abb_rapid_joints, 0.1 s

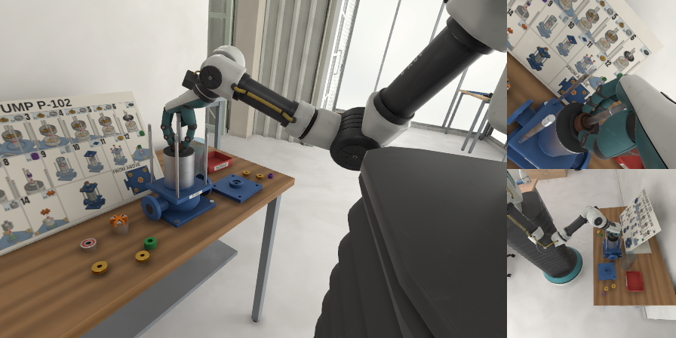R joints 14 29 99 20 -74 16, 514 -405 191, 3 0 -100, 98 -20 3, 22, tips 14 28 124, 24 66 125, 6 64 124, -10 42 56, -22 42 51. Torso joints 426. Base. Camera 218 204 435, 15 -90 -42, -97 -21 10
MoveAbsJ [14.3,29.1,99.0,19.9,-74.3,15.8], vmax, fine, tool0;
g_MoveTo 21.7;
Set_thumb [14.4,28.3,123.6];
Set_index [23.9,66.1,125.4];
Set_middle [5.5,64.0,124.1];
Set_ring [-10.3,42.2,56.0];
Set_little [-21.9,41.8,50.8];
Set_torso [426.3];
Set_base [0.0,0.0,0.0];

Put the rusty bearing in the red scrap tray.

MoveAbsJ [14.6,29.3,99.5,20.1,-75.0,16.0], vmax, fine, tool0;
g_MoveTo 7.2;
Set_thumb [16.9,46.7,118.5];
Set_index [22.5,56.8,122.9];
Set_middle [6.2,57.1,121.8];
Set_ring [-10.3,43.7,56.1];
Set_little [-21.4,41.7,50.6];
Set_base [-0.1,-0.1,0.0];
